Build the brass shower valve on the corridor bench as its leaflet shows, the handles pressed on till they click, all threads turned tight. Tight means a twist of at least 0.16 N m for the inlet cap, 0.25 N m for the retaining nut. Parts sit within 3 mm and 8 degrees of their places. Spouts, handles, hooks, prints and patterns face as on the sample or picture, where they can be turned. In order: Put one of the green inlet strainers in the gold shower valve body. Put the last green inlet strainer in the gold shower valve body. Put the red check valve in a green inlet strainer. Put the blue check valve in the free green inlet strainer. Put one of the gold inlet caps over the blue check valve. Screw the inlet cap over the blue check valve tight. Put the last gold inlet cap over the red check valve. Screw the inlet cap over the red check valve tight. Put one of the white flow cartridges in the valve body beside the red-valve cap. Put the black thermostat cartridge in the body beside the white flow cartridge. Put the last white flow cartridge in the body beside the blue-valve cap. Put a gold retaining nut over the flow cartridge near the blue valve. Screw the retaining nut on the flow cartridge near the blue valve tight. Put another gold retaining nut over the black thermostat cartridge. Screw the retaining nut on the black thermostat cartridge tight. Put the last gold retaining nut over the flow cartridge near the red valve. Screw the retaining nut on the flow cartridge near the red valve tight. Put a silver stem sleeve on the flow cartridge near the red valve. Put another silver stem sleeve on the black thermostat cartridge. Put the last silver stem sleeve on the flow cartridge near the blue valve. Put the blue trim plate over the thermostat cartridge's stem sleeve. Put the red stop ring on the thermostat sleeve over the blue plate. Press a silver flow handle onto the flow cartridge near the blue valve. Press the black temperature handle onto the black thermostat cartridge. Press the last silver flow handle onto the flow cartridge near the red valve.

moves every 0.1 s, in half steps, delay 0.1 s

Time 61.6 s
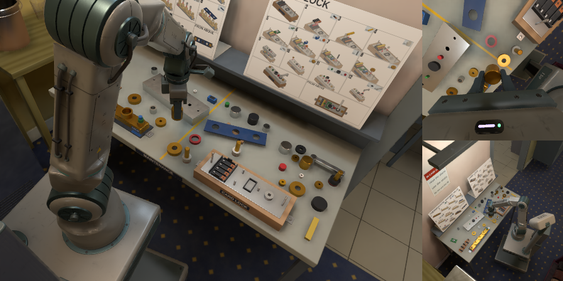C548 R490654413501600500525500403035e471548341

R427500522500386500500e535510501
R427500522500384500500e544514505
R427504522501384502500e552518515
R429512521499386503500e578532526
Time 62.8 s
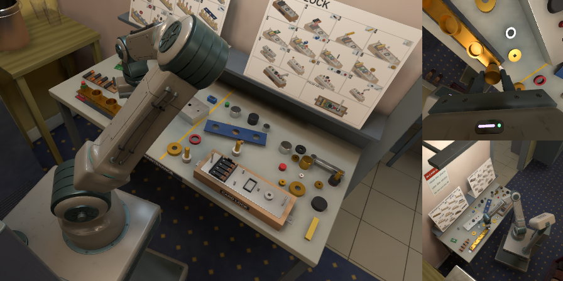C548 R460665422500600500595500532035e503566356

hold
hold
hold
R500508500
R500518500
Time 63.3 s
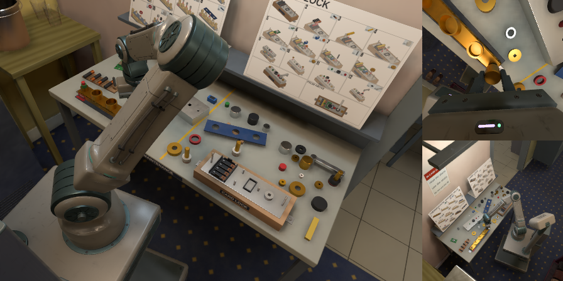C548 R460666422500600500595500532035e503566356

R500526500
R500530500
R500526500
R500518500
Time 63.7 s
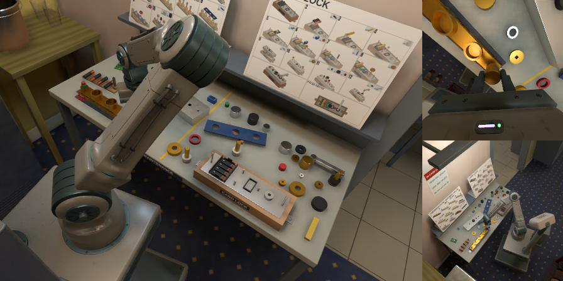C548 R460671422500600500595500532035e503567359

hold
hold
R500502500500548500500
R500502500500598500500
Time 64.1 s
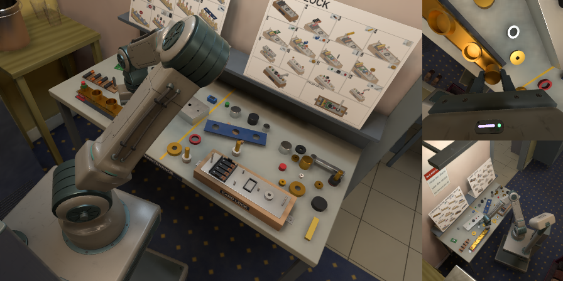C548 R460673422500600500596500529035e504568360

R498502501500622500500
R498502501500624500500
R498502501500624500500
R498502501500624500500
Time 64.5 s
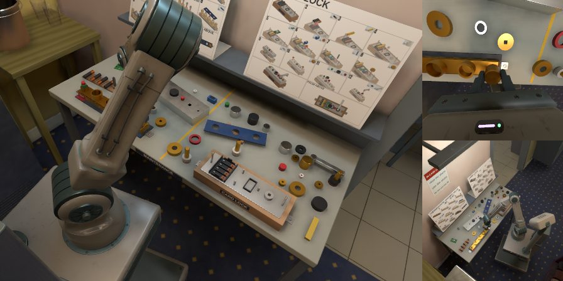C548 R460673422500600500585500448035e492560360

R498502501500624500500
R498502501500624500500
R498502501500624500500
R498502501500622500500
